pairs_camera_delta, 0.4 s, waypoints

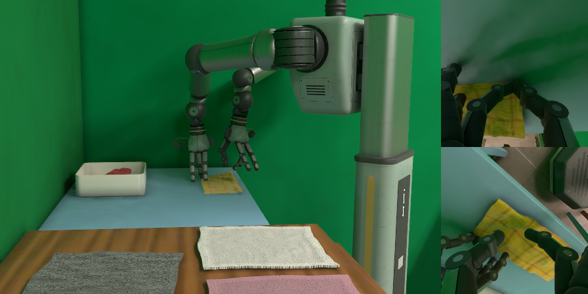R 37 63 2017, -18 98 13, 74 22 -63, 27, tips 0 -23 145, 23 102 130, 0 21 146, -23 101 131. L -69 97 2052, 9 99 14, 9 -15 98, 0, tips 0 6 145, 23 -78 145, 0 -5 147, -23 -78 145. Base. Camera 425, 0 -99 -15

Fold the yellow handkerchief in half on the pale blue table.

R: position x=-2 y=-4 z=-2 rotation rx=-5.7 ry=+36.5 rz=+2.7 grip=+1 thumb thumb_x=+0 thumb_y=+0 thumb_z=+0 index index_x=+0 index_y=+1 index_z=-1 middle middle_x=+0 middle_y=+1 middle_z=+0 ring ring_x=+0 ring_y=+2 ring_z=-1 | L: position x=+0 y=+4 z=+0 rotation rx=-0.1 ry=+0.0 rz=-0.2 thumb thumb_x=+0 thumb_y=-17 thumb_z=-8 index index_x=+0 index_y=+0 index_z=+0 middle middle_x=+0 middle_y=+26 middle_z=-15 ring ring_x=+0 ring_y=-1 ring_z=+0 | base forward=+0 left=+0 turn_left=+0.0
